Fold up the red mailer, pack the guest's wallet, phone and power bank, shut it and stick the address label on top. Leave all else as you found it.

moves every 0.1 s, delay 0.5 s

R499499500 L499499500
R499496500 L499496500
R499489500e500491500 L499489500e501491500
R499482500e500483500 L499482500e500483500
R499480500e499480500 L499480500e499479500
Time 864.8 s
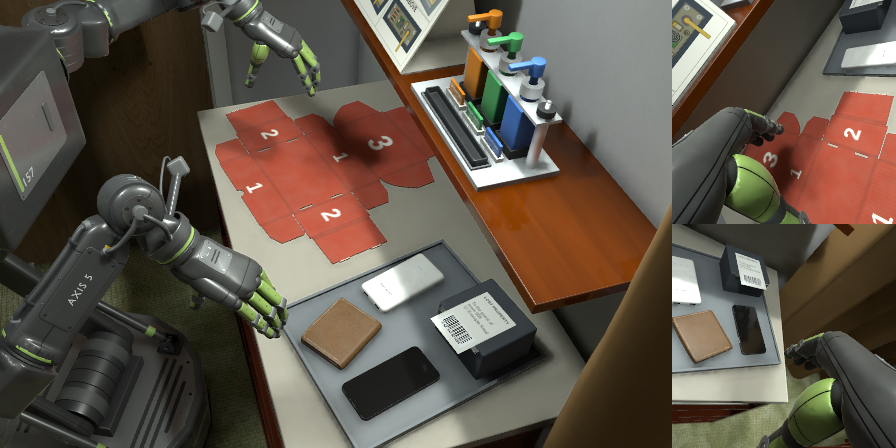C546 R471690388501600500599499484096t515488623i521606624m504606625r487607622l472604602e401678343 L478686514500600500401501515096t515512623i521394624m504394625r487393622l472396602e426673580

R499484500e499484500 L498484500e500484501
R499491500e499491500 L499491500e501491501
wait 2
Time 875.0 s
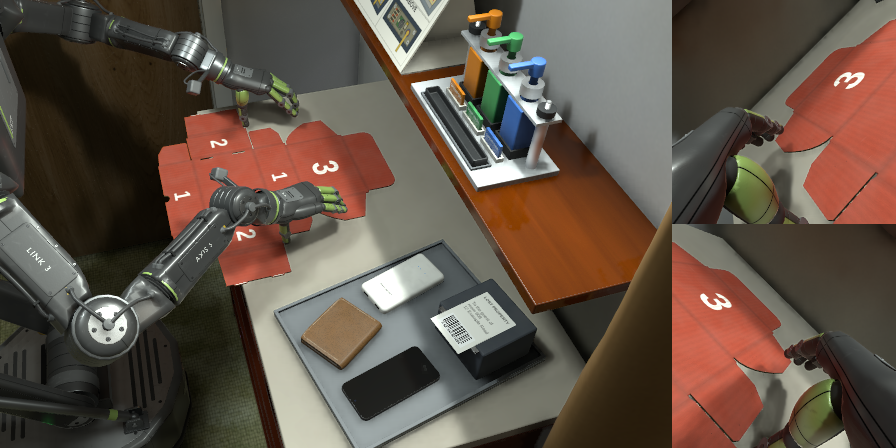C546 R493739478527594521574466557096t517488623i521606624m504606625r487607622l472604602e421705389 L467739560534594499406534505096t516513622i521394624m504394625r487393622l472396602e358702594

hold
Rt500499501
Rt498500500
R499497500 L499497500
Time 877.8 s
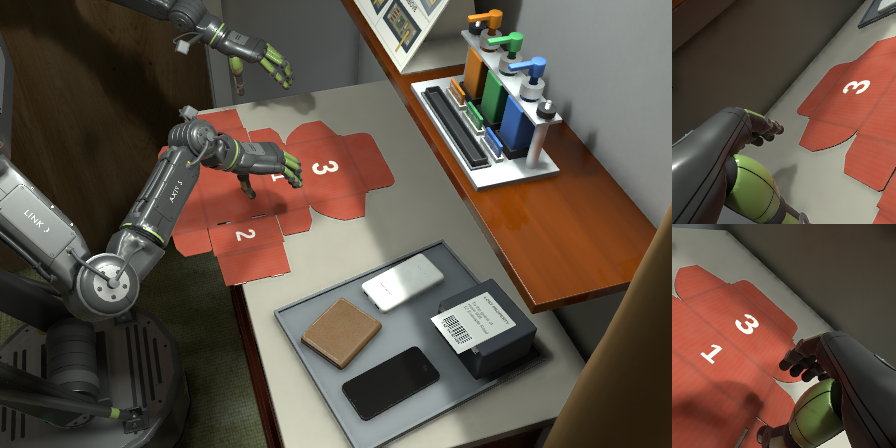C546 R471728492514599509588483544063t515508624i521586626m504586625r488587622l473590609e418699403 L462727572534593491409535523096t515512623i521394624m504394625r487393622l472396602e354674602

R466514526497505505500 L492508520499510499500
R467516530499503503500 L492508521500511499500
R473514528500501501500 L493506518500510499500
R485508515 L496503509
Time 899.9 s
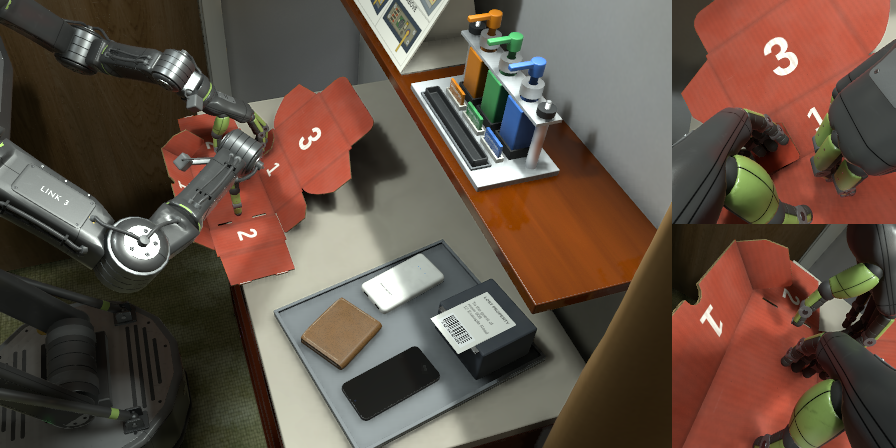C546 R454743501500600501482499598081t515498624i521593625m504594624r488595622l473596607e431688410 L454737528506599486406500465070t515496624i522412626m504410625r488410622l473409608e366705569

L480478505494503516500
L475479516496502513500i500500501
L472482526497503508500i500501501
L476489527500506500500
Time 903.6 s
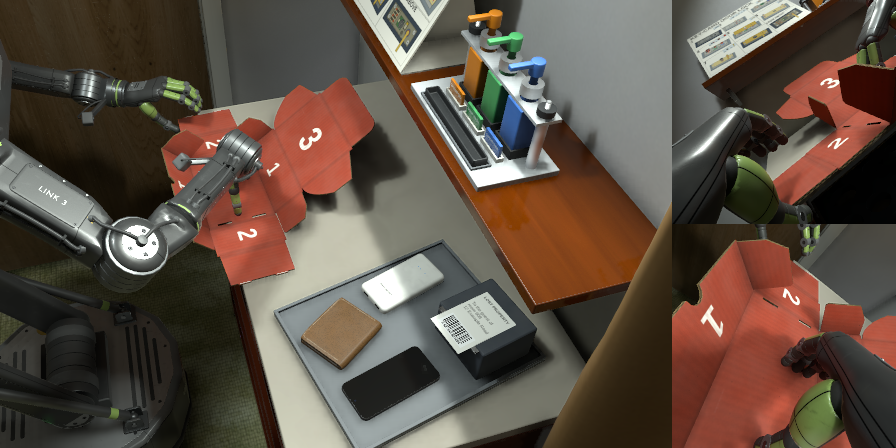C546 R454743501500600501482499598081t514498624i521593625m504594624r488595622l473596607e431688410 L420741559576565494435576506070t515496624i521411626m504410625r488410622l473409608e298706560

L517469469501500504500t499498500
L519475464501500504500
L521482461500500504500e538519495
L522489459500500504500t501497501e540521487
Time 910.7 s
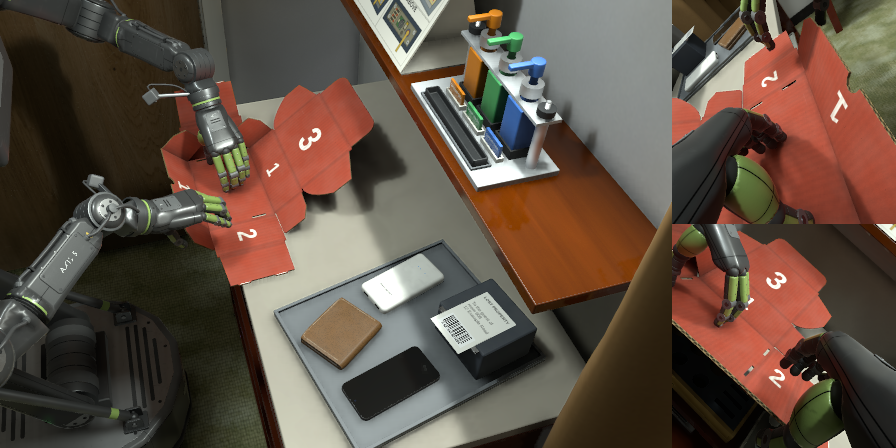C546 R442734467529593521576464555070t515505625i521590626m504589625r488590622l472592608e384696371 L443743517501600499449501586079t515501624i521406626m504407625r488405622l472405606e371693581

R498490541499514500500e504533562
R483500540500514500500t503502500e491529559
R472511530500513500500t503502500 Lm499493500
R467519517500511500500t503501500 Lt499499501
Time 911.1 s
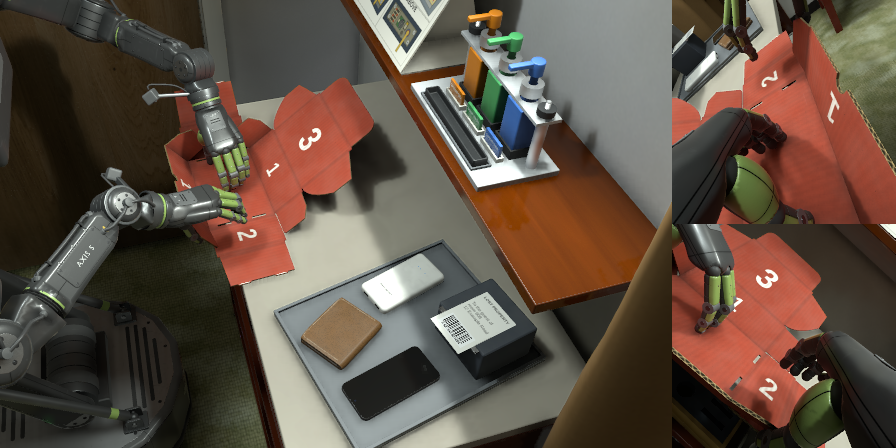C546 R451732470531593519579463550071t515504625i521590626m504589625r488590622l472592608e389701377 L443743517501600500449501586079t515501624i521406626m504406625r488405622l472405606e371693581

R477514507500507499500t503500500
R494503502500502500500 Lm499495500
R517489503500496500500t502497500 Lm500497500
R535479503500492500500 Lt500496500i500502500m500501500
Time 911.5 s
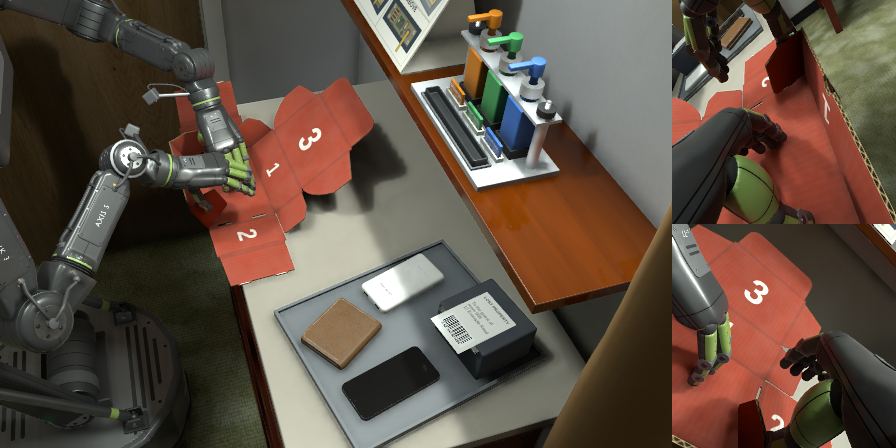C546 R452728486534593512587464533070t513504624i521590626m504589625r488590622l472592608e390714402 L443743517501600499449501586079t515501624i521406626m504407626r488405622l472405606e371693581

R542479490500490501500t500497500e539485483 Lt500490500i500505500m500503500
R540485476500490502500t499499500e535479468 Lt500485500i500507500m500505500
R535493472499493508500e530478471 Lt500486501
R530501476498496514500e528480483 Lt500491501i500502501
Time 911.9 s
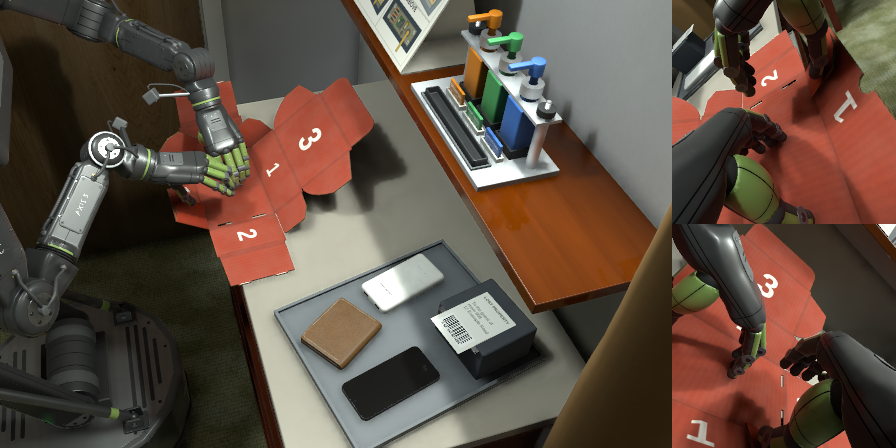C546 R443733490536593508590463524067t515507624i521590626m504589625r488590622l472592608e382719410 L443743517501600500449500586080t515500625i521406626m504404625r488405622l472405606e371693581

R525506482498499517500e526483493 Lt500496500i500500501
R522508486497500518500 Lt500499499i500498500m500501500
R521509487497500518500 Lt500502499i500497499m500499500
R520509487497500517500 Lt500503500
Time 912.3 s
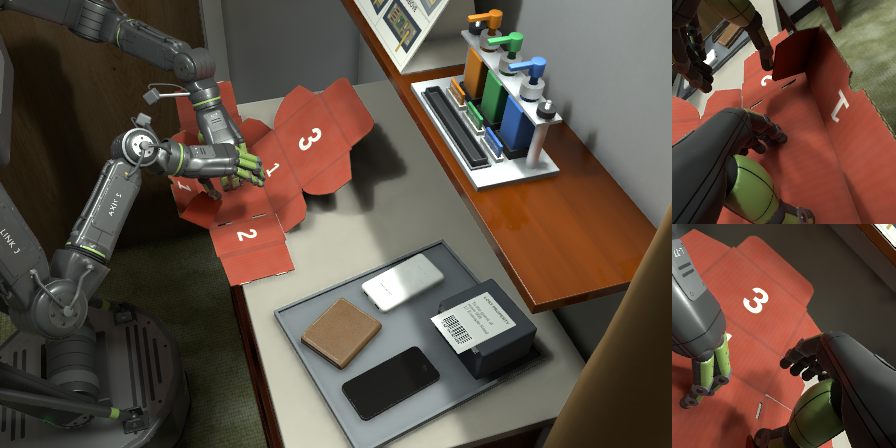C546 R459726487533594512586465536070t516504624i521590626m504589625r488590622l472592608e396713403 L443743517500600500449500586077t516498625i521409626m504404625r488405622l472405606e371693581

R519509487497501517500 Li500496499
R520509488497501518500 Lt500503500i500498500
R521510489497500518500 Lt500503500m500497501
R519511492497500516500 Li500499501
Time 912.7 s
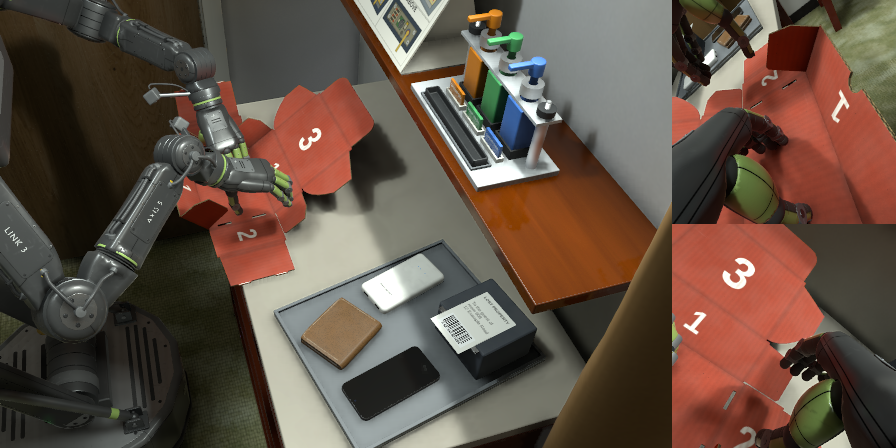C546 R469728479513599510590484540070t516504624i521590626m504589625r488590622l472592608e408705399 L443743517500600500449500586070t515494625i521411626m504408625r488405622l472405606e371693581

R510513508497500511500 Lt500504500i500499500
R499511523498500505500
R484495518500501499500
R472477506501501496500
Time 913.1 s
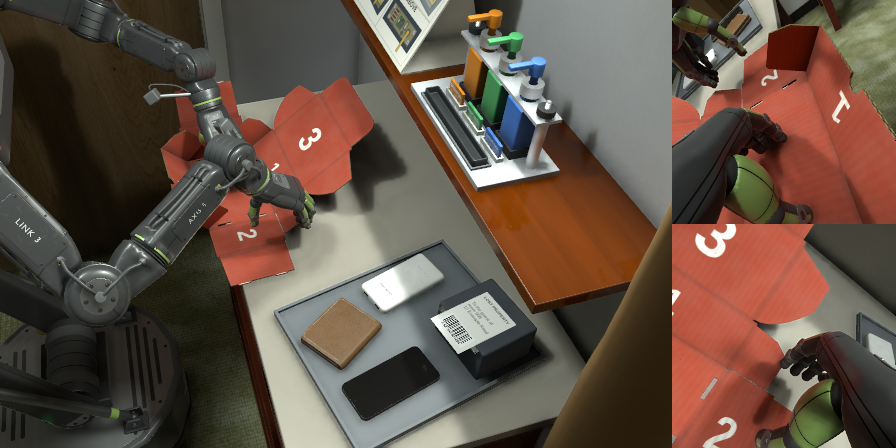C546 R478732472482598505591514539070t516504624i521590626m504589625r488590622l472592608e417700403 L444743517500600501449499586072t515496625i521408625m504409624r488405622l472405606e371693581

R466473509501500499500i500499500
R468478521500499503500
R474490534500500501500
R481501540501500496500
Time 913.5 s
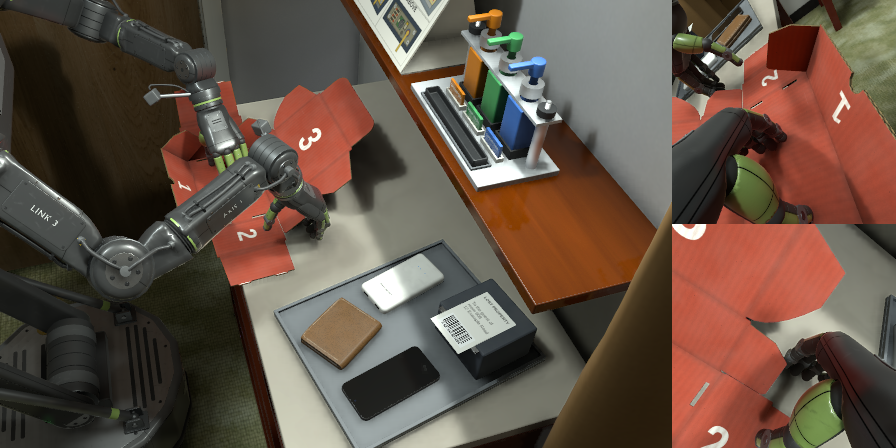C546 R483738475465594502587532538070t515504624i521590626m504589625r488590622l472592608e424697412 L444743517501600501449500586073t516496625i521407625m504409625r488405622l472405606e371693581

R488511535503501490500i502499500
R493517526506502485500
R499521519507502484500i502500499
R503522516506502485500i501501499
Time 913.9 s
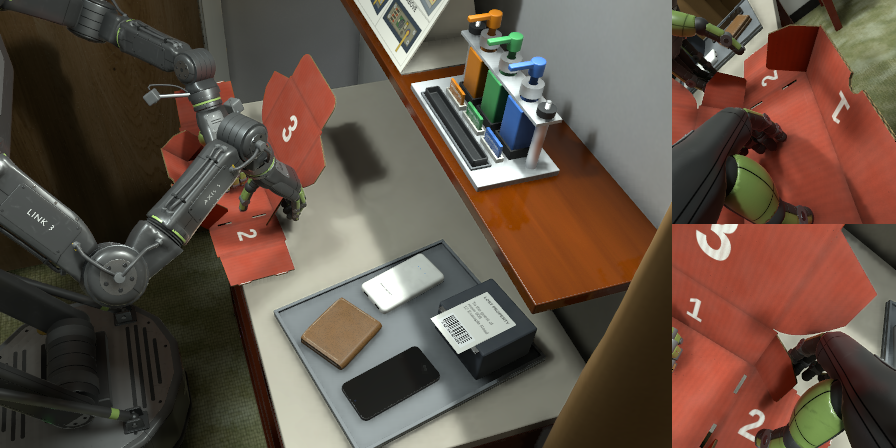C546 R470729480466594502587531537070t515504624i520590626m504589625r488590622l472592608e421699411 L444743517501600501449500586075t515498625i521406625m504409625r488405622l472405606e371693581

R502514509504502490500
R500505503i500503500m500501500
R500501500
hold
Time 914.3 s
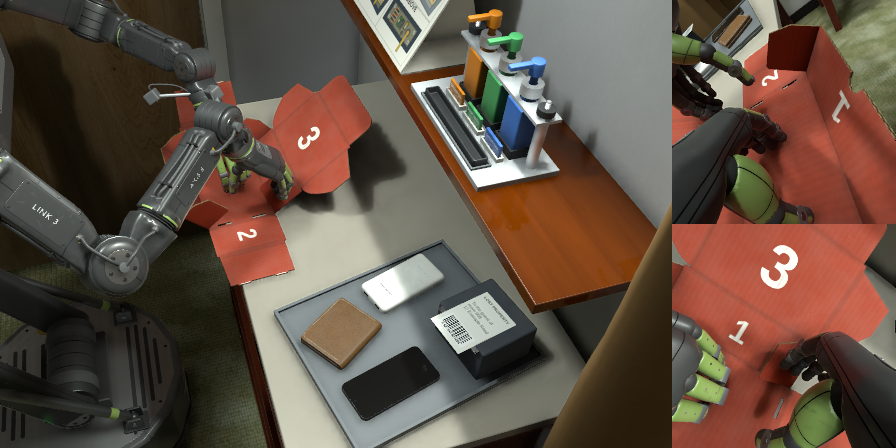C546 R466732493476597506591520537069t515504624i521588626m504589625r488590622l472592608e417704417 L444743517501600500449500586075t516497625i521406625m504409625r488405622l472405606e371693581

Ri499502501m500502501
hold
R500499500
R496491497498499505500
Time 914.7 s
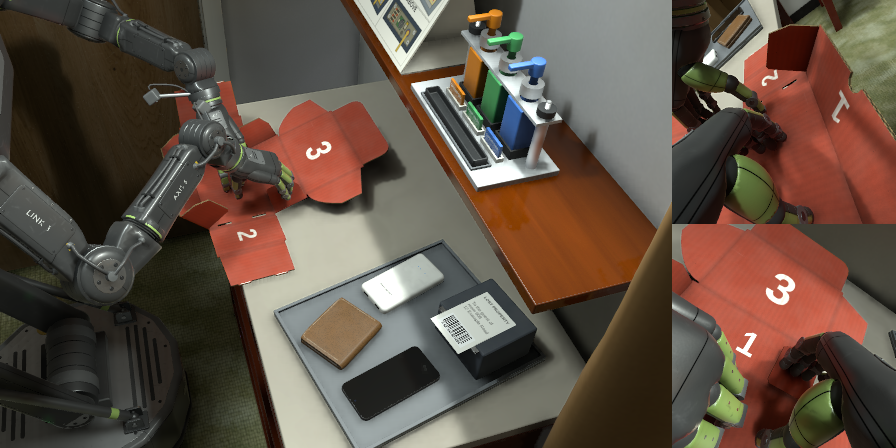C546 R467739499494599514594501535069t515504624i522588625m504588625r488590622l472592608e412708417 L444743517501600500449500586075t516497625i521406625m504409625r488405622l472405606e371693581

R491481493495498512500
R489475490494497516500e520485504
R489474488494497516500m500499499e520485503
R493475476495498513500
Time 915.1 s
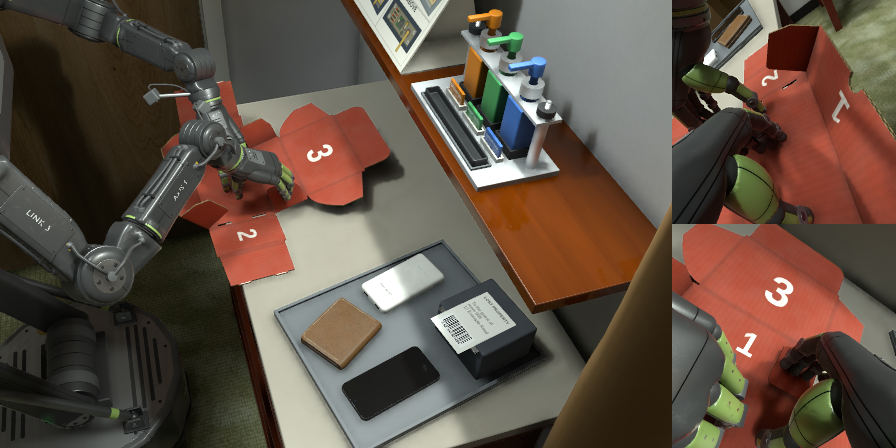C546 R467739499494599514594501535070t515504624i521589626m504589626r488590622l472592608e412708417 L444743517501600500449500586075t516497625i521406625m504409625r488405622l472405606e371693581

R496478464496498510500i500499500
R500484463499495503500
R501492468502491495500
R501499476504490490500
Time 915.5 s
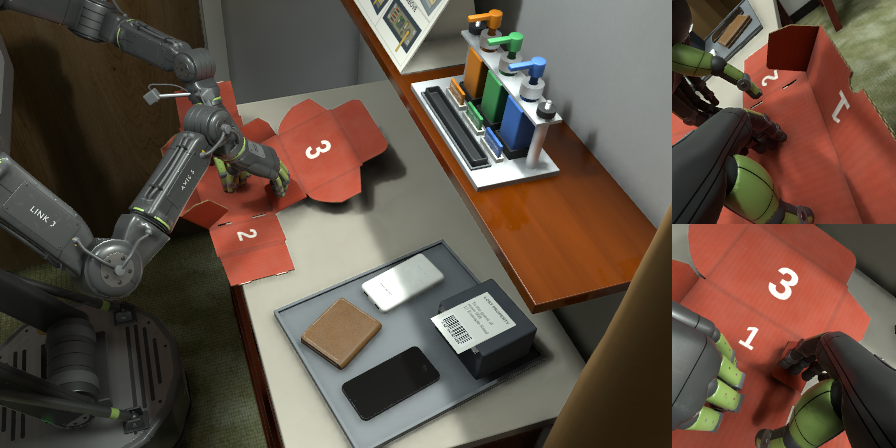C546 R463733496479598508592516537071t515504624i521590626m504590626r488590622l472592608e417704418 L444743517501600500449500586075t516497625i521406625m504409625r488405622l472405606e371693581

R501502484505490488500
R501503488505490487500
R501504489505490487500
R501504489506490487500
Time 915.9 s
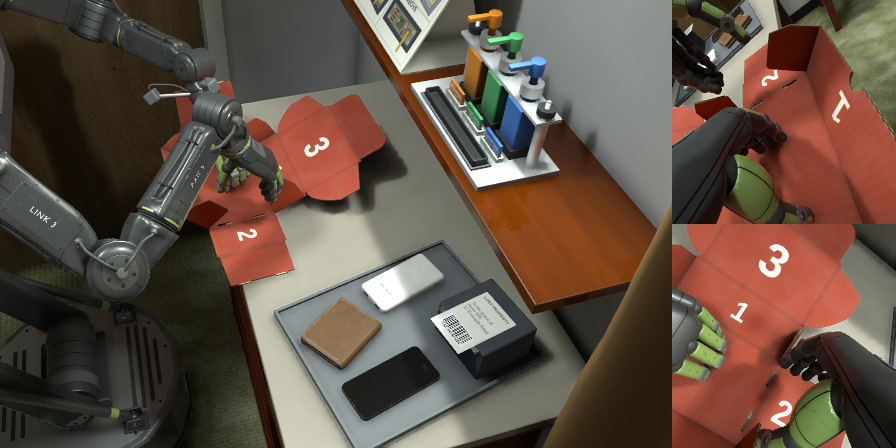C546 R461724483467594502587530540070t515504624i521589626m504589625r488590622l472592608e420700411 L444743517501600500449500586075t516497625i521406625m504409625r488405622l472405606e371693581

R501504489506490487500
R501504489505490488500
R501504489505490488500
R501505489505490487500
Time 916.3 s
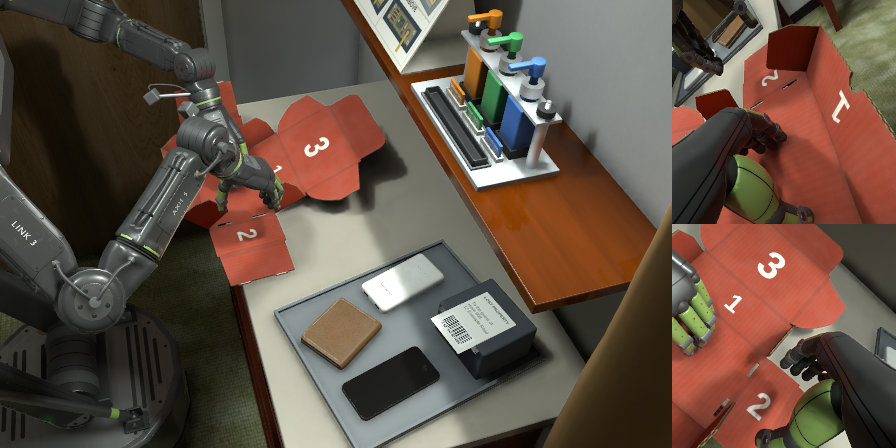C546 R462724475483598504583512555070t515504624i521589626m504589625r488590622l472592608e414700398 L444743517501600500449500586075t516498625i521406625m504409625r488405622l472405606e371693581

R500505489505491487500
R500503492504494492500
hold
hold
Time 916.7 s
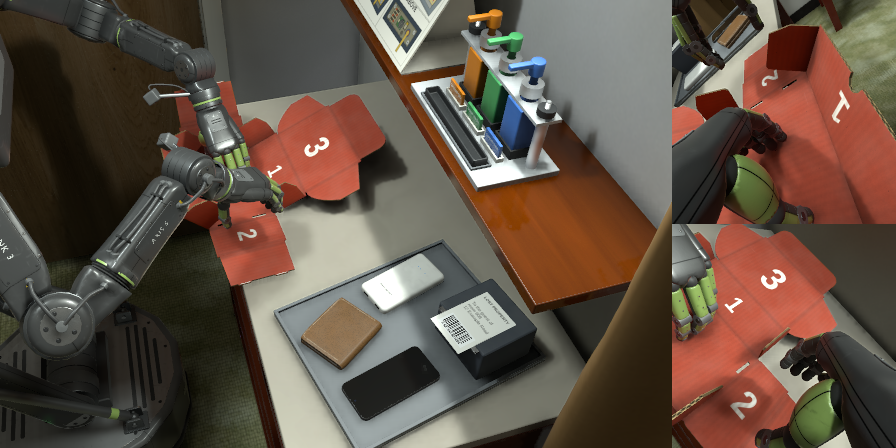C546 R464726470501599511574492567070t515504624i521589626m504589625r488590622l472592608e406699386 L444743517501600500449500586075t516498625i521406625m504409625r488405622l472405606e371693581

hold
hold
hold
R498498501
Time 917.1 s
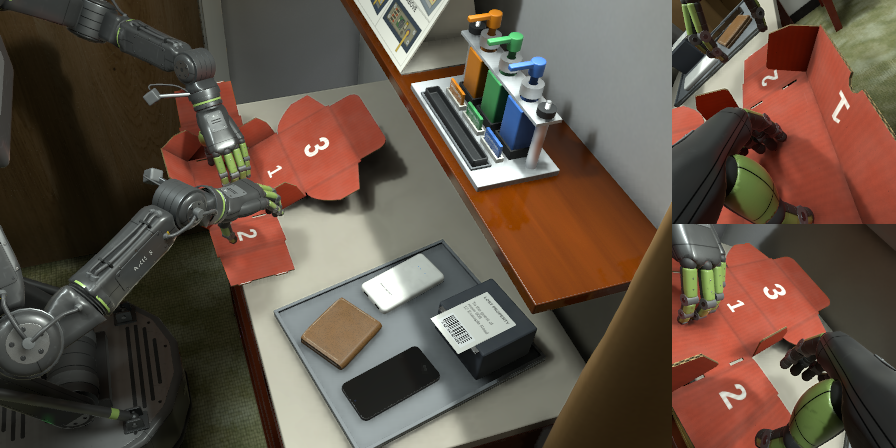C546 R465728466515597519562476575070t515504624i521589626m504589625r488590622l472592608e400696377 L444743517501600500449500586075t516498625i521406625m504409625r488405622l472405606e371693581

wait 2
R493503490505502494500
R486506480511503489500
R483506475513503488500
R484506475513504488500
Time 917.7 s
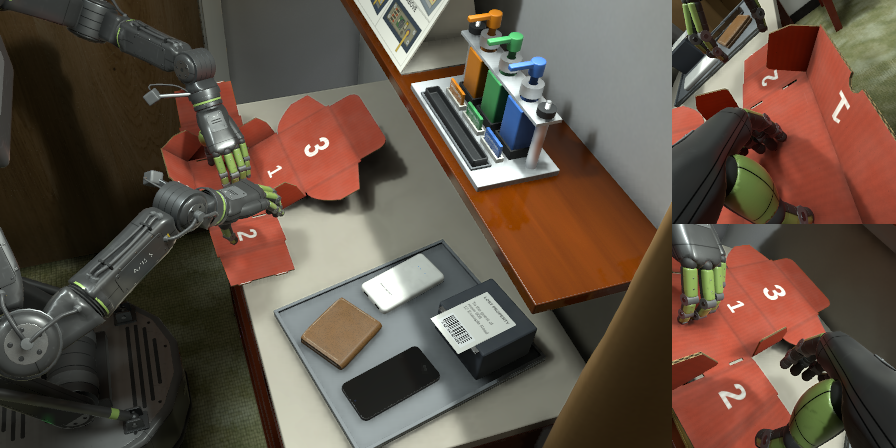C546 R465728466515597519562476575070t515504624i521589626m504589625r488590622l472592608e400696377 L444743517501600500449500586075t516498625i521406625m504409625r488405622l472405606e371693581

R484509477513504488500
R485512480513503488500
R487519484513502487500
R492526490513502488500
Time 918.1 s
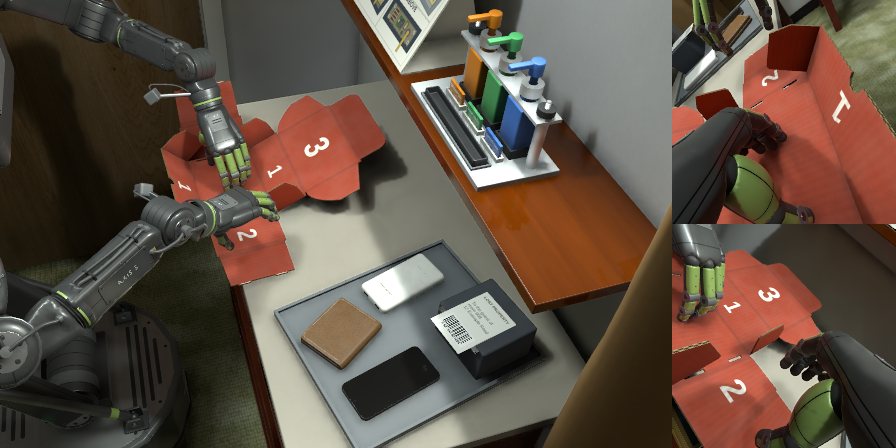C546 R463729462523594526561465571070t515504624i521589626m504589625r488590622l472592608e391695371 L444743517501600500449500586075t516498625i521406625m504409625r488405622l472405606e371693581

R506526501510501490500
R520516511507500493500
R518490512504500496500
R508465510501500499500
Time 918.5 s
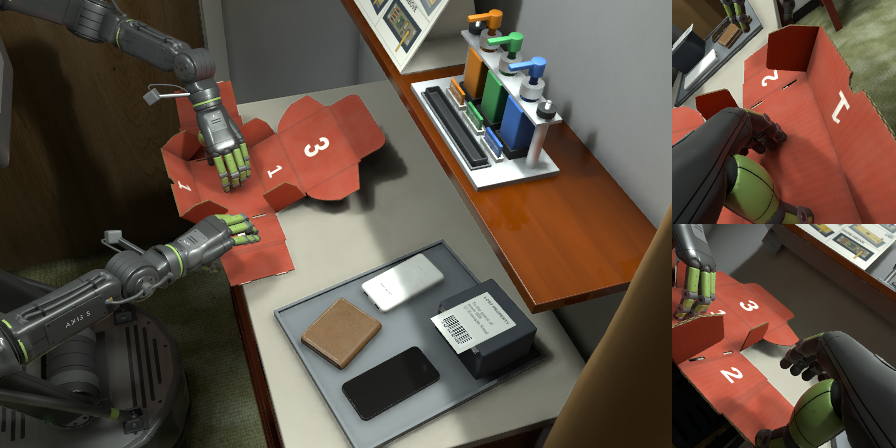C546 R457732454539583541556444561070t515504624i521589626m504589625r488590622l472592608e374691364 L444743517501600500449500586075t515498625i521406625m504409625r488405622l472405606e371693581

R501454512499500501500
R500454516
R498458523498500501500t499502500
R496462530498500502500t499503500
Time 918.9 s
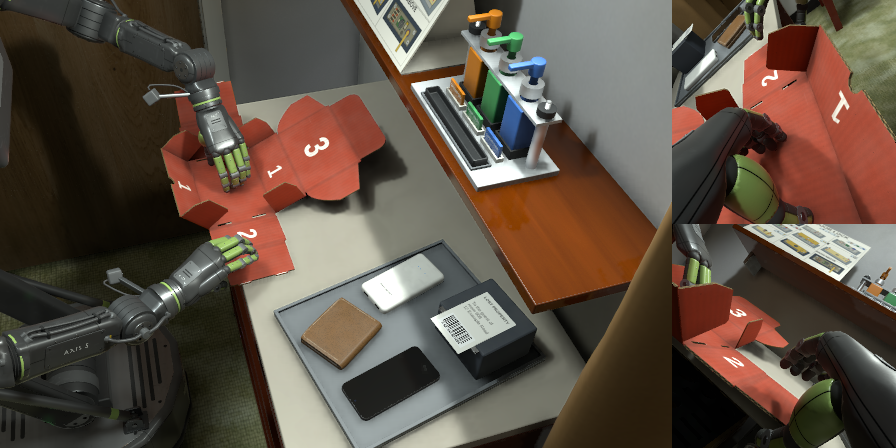C546 R459742452552566554546425548070t515504624i521589626m504589625r488590622l472592608e374697369 L444743517501600500449500586075t515498625i521406625m504409625r488405622l472405606e371693581

R493468536498500502500
R492474540497500502500t499504500
R490482543497500503500
R489489546497500503500
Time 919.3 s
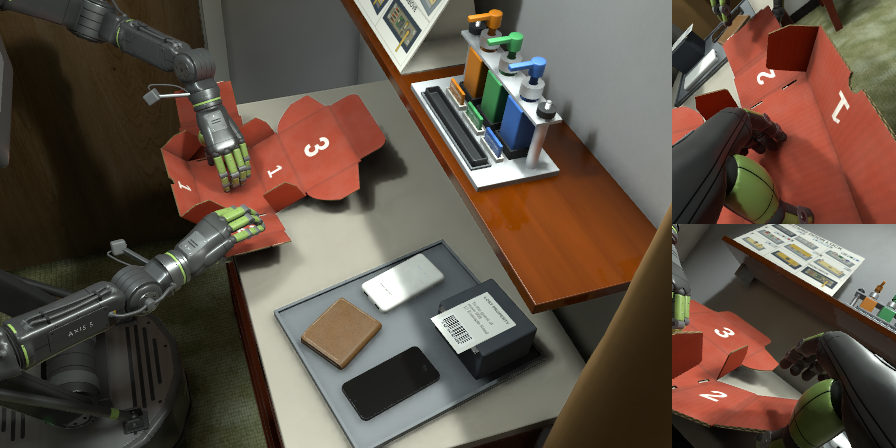C546 R461728457552566554546425547072t516502624i521589626m504589625r488590622l472592608e373696368 L444743517501600500449500586075t515498625i521406625m504409625r488405622l472405606e371693581

R488496547497500503500t501503501
R487503546497500503500
R486510544t502503501
R486514540e490508535
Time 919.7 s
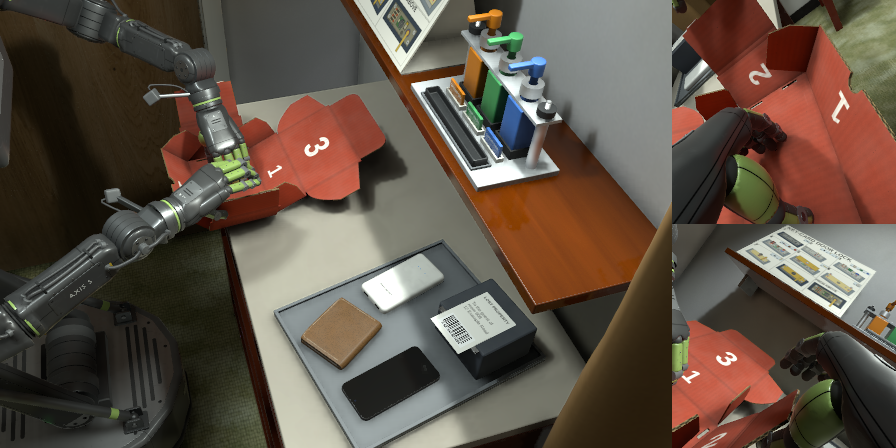C546 R458712472550570551548428550071t514503624i521589626m504589625r488590622l472592608e371707381 L444743517501600500449500586075t515498625i521406625m504409625r488405622l472405606e371693581

R490510525500499501500t504502500
hold
Rt505500500
Rt504498500
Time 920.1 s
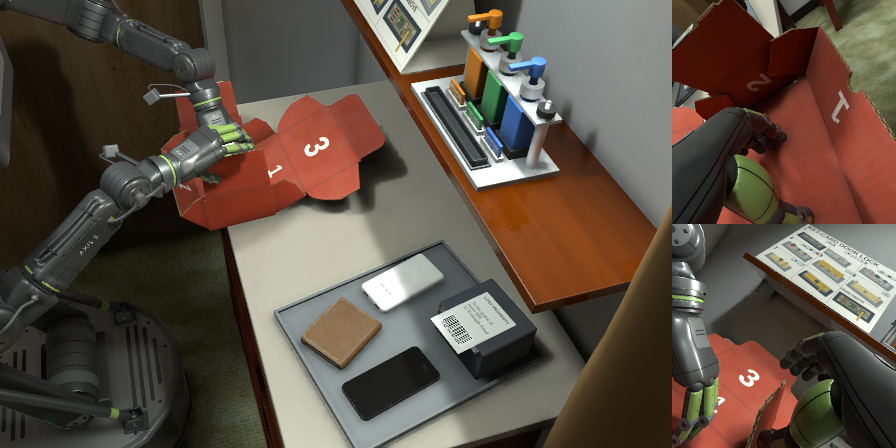C546 R453710491547575547552433553070t513504624i521589626m504589625r488590622l472592608e371718403 L444743517501600500449500586075t515498625i521406625m504409625r488405622l472405606e371693581

hold
Rt503497500
Rt503496500
R503496489
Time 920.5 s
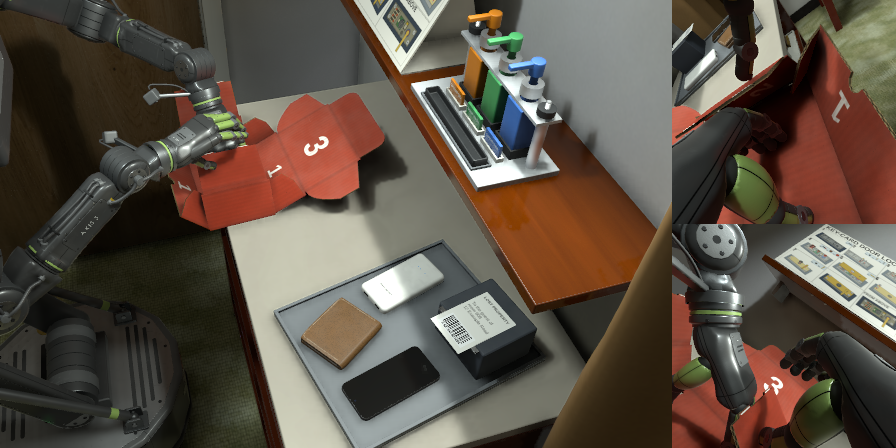C546 R449714502546576547552434554067t513507625i521589626m504589625r488590622l472592608e368720413 L444743517501600500449500586075t516497625i521406625m504409625r488405622l472405606e371693581

R508490473t502496500
R512488462t500496499
R513489459
R511496458
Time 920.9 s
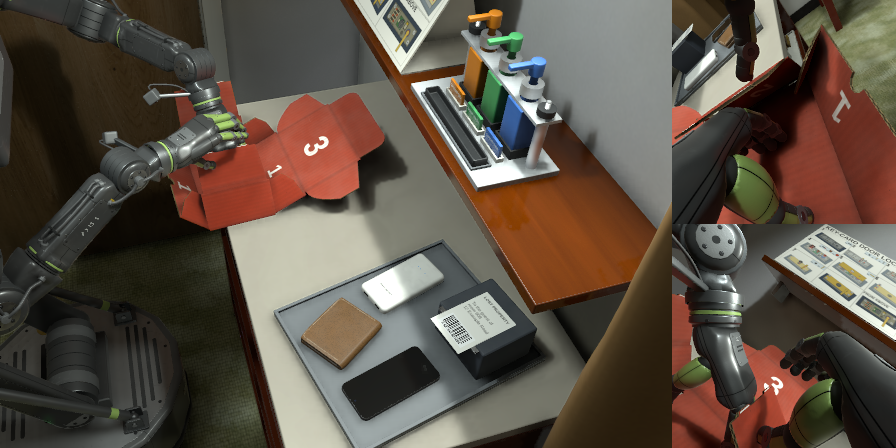C546 R449714502546575547552434554067t515507625i521589626m504589625r488590622l472592608e368720413 L444743517501600500449500586075t516497625i521406625m504409625r488405622l472405606e371693581

R509505458499500500500t499500500
R508510459t498501500
R508512459499500501500
R495511464498500502500t499502500
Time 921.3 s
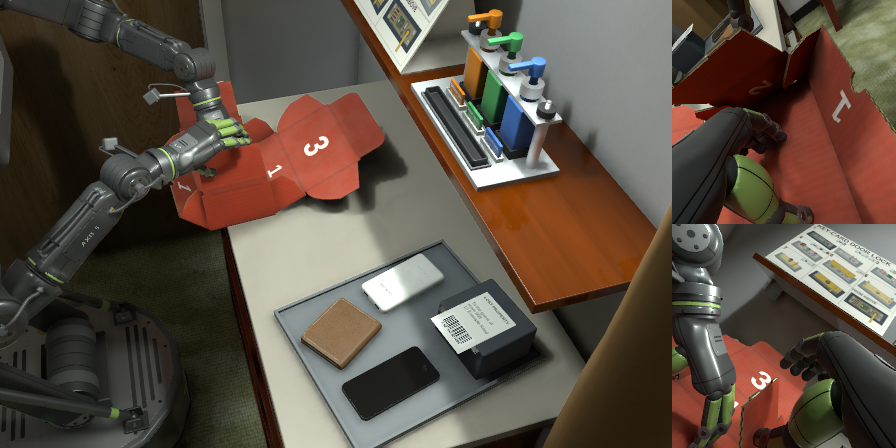C546 R452711493546575547552434554071t517504625i521589626m504589625r488590622l472592608e372718402 L444743517501600500449500586075t516497625i521406625m504408625r488405622l472405606e371693581

R475509471497500503500
R473506482497501503500e477482480
R486502493e496485486
R497500500499500501500e511486488
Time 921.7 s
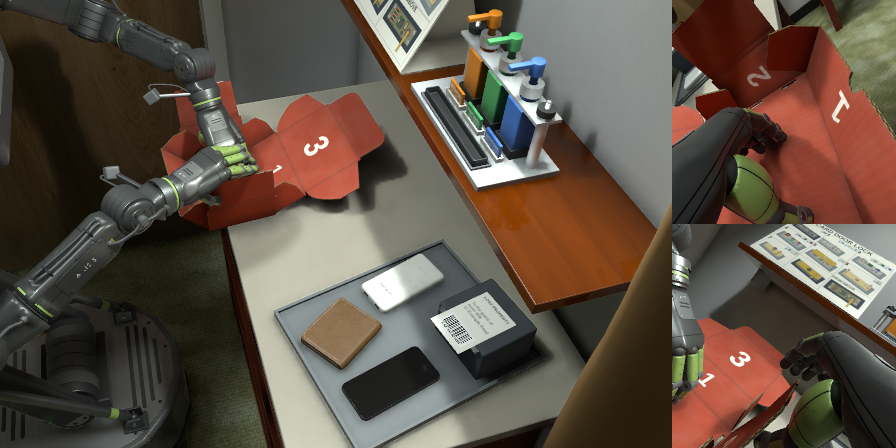C546 R457712474546576547552435555072t516503624i521589626m504589625r488590622l472592608e374708382 L444743517501600500449500586075t516497625i521406625m504409625r488405622l472405606e371693581

Re515486489
Re514487490
Re514487490
Re514487491
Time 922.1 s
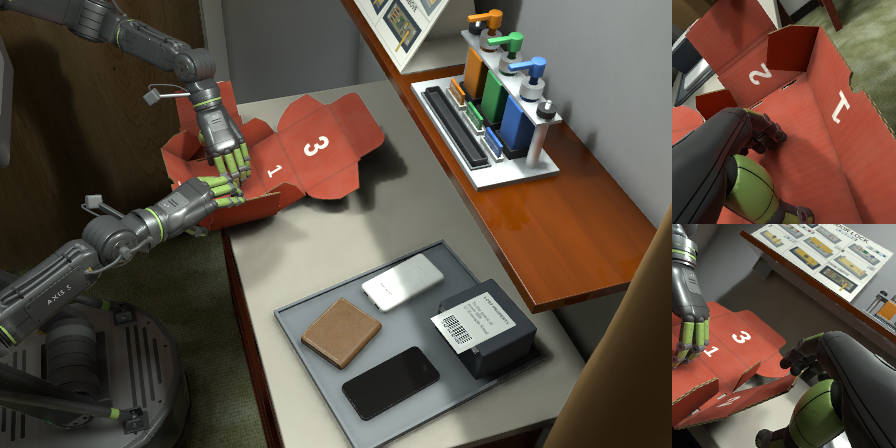C546 R450717461543579544555439557070t515504624i521589626m504589625r488590622l472592608e367697369 L444743517501600500449500586075t515498625i521406625m504409625r488405622l472405606e371693581

Re513487492
R494499507500502499500t500513500i500491499m500489500r500490500l500488501e504499500
R481497518500507499500t500514500i500490499m500488500r500488500l500486501e485522515
R473497525501510499500t500513500i500490499m500488500r500488500l500488500
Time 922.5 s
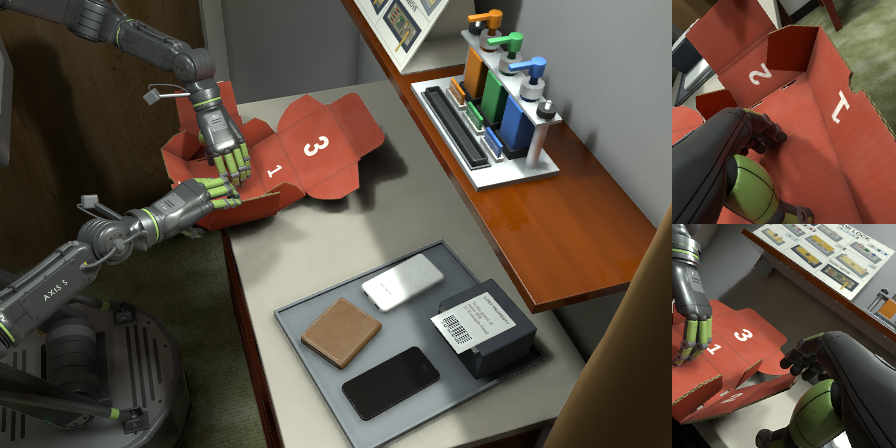C546 R450717461542580544555439557070t515504624i521589626m504589625r488590622l472592608e372691364 L444743517501600500449500586076t515498625i521406625m504409625r488405622l472405606e371693581

R474502524501510499500t500510500i500488500m500488500r500502500l500490499
R478507521500510499500t500509500i500489500m500488500l500491500
R479509519500509499500t500508500i500489500m500495500l500495500
R479510519500509499500t500502500i500496500m500496500l500496500
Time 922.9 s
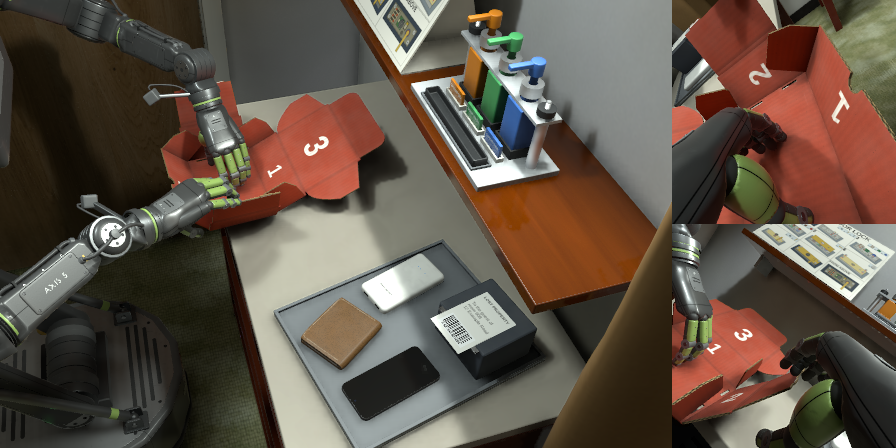C546 R449717462543579543556439557066t515506624i521587626m504587625r488588622l473589609e377687362 L444743517501600500449500586076t515498625i521406625m504409625r488405622l472405606e371693581

R479511519500509500500t500502500i500497500
R480511519499508502500t500499500i500501500m500499500
R483512519498507504500t500506499i500497500m500499500r500499500
R484514520497506505500t500501500i500501500r500491500e482505531
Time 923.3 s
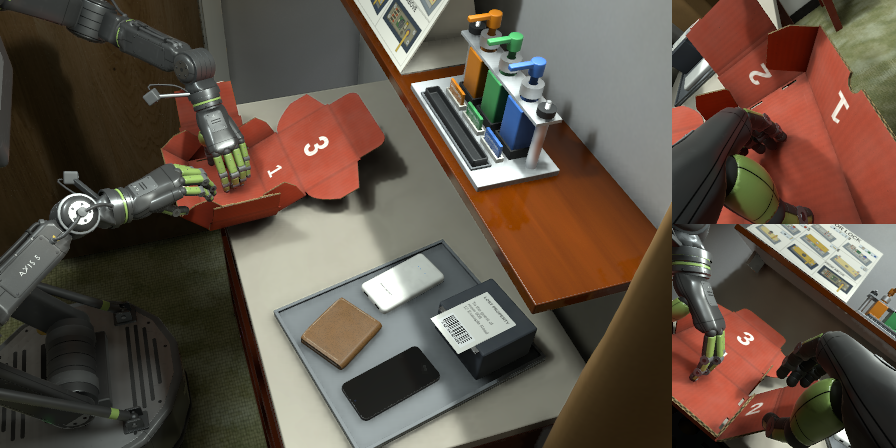C546 R438718471550578537563438547035t515522624i521572625m504571625r487582622l472572609e361703376 L443743517501600500449500586075t515498625i521406625m504408625r488405622l472405606e371693581

R485515520497506506500t500506499i500497500m500498500r500483500e495506522
R492516516497505506500t500499500i501500500m500499500r500492500e509508513
R504518511t500505499i500496499m500498499r500491500e521510504
R513518507t500501501i500496500m500495500r500494500l500495500e524509499 L498504501
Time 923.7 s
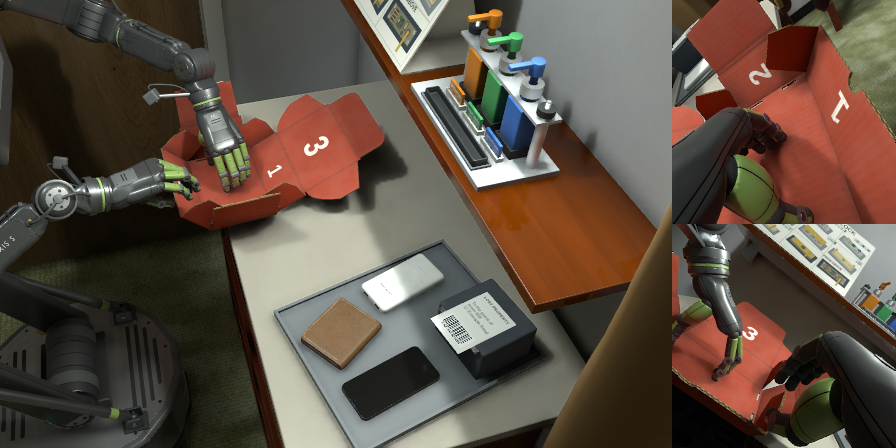C546 R430723479554579530569438538027t515525624i521567625m504567625r487584622l472569609e342710394 L443743517501600500449500586075t515497625i521406625m504408625r488405622l472405606e371693581

R514516505e518506500 L498499501
R510511503t500501501i500498501r500494500l500495500 L499490502t500494499i500507500m500503500r500510500l501509503
R504505501t500503500i500497500m500495500r500494500l500495500 L504479502t500486500i500510500m500506500
Rt500504500i500496500m500495500r500494500l500495500 L508472502t500481499i500512500m500507499
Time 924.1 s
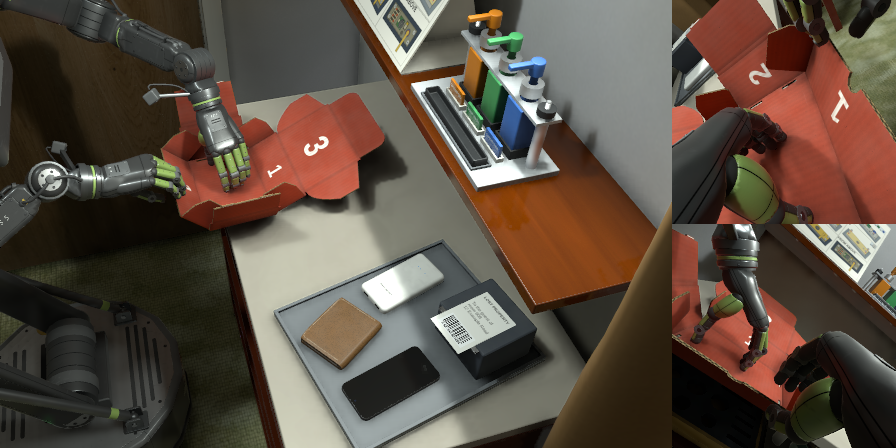C546 R424729486551583522576445534022t515529624i521566625m504566625r487573622l472569609e338713405 L443743517501600500449500586075t515497625i521406625m504408625r488405622l472405606e371693581

Rt500504500i500495500m500495500r500494499l500495500 L509471502t500499500i500503500m500503500l500505501
Rt500504500i500496500m500495500r500494499l500495500 L511472502t500493500i500511500m500512500r500512500l500512500
Rt500504500i500495500m500495500r500494500l500495500 L512473503t500491500i500512500m500512501r500512500
Rt500504500i500495500m500499500r500495500l500495500 L512476505500500501500t500490500i500512500m500512500r500512500l500510499
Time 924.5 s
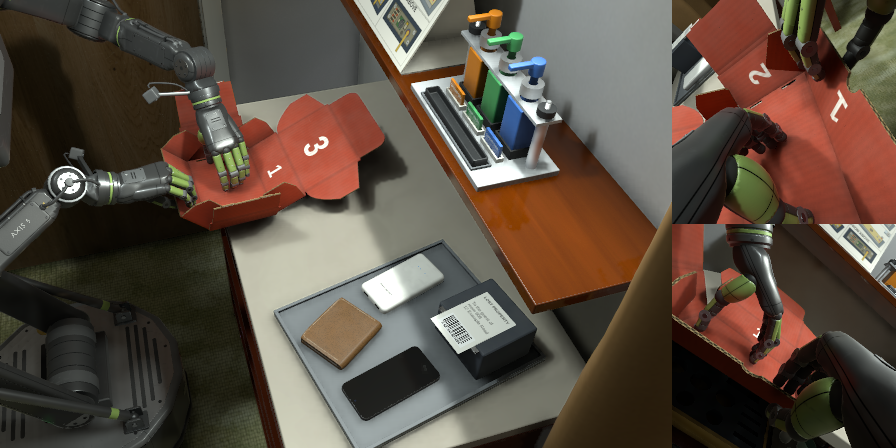C546 R429737489550584521577446534016t515530624i521562625m504561625r487565622l472564609e346716405 L443742518500600501449500586076t515498625i521408625m504407625r488407622l472406607e371692582

Rt500504500i500495500r500495500 L512481511499501503500t500491500i500507500m500512500r500505500l500505500
Rt499505500i500498500 L512488516498503505500t500497500i500505500m500505500r500505500l500505500
Rt500505498i500497498m500497499r500495500l501497500 L511496520497504507500t500497500i500504500m500505500r500505500l500505500
Rt501511495i499494497m500495498r500498499 L511501522496505508500t500498499m500501500l500503500
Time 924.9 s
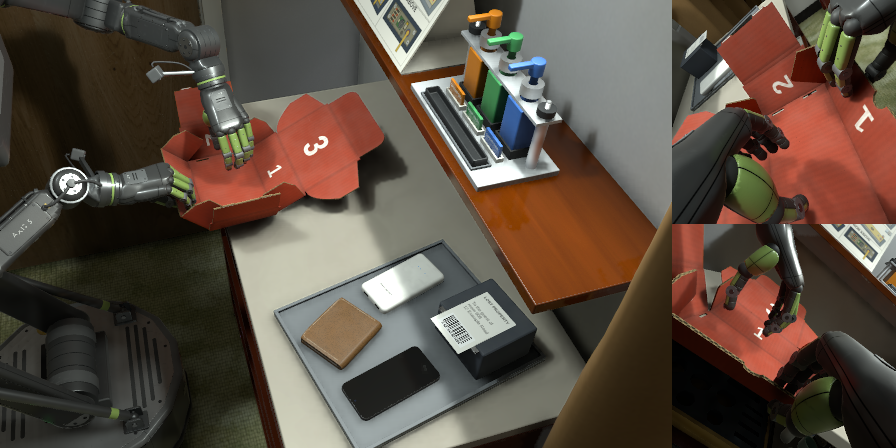C546 R429737489549584521577446534007t515535624i521557625m504556626r487558621l472558609e346716405 L447730519500600500449500586055t515487625i521418625m504414625r488417622l473417610e376688583

Rt502517493i499490496m500494498r501497499 L511503523496505508500t500491498i500505499m500503499
Rr501496498 L510503522496505508500t500498500i500501500m500501500
Rr501497499l500499500 L510503522497505508500t500494499i500503499m500502499
Ri499492497 L510503522497505508500t500504501i500498501m500501501
